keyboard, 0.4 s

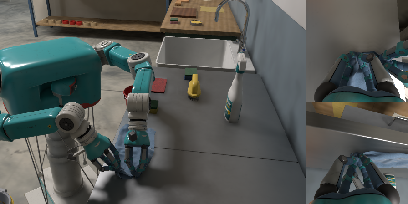R -105 628 672, 56 82 -5, 56 -33 76, 0, tips 0 -3 120, 9 0 128, 0 6 124, -4 0 126. L -41 635 664, -2 79 -62, -78 -40 -48, 4, tips 0 7 124, 8 0 125, 0 -10 122, -8 0 122. Camera 653, 1 50 87, 100 -2 0

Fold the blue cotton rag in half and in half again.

R> a2 r1 w1 thumb 0 -36 23 index 35 0 41 middle 0 38 40 ring -36 0 41 L> d3 r2 s3 x4 thumb 0 38 27 index 39 0 41 middle 0 -40 38 ring -41 0 39
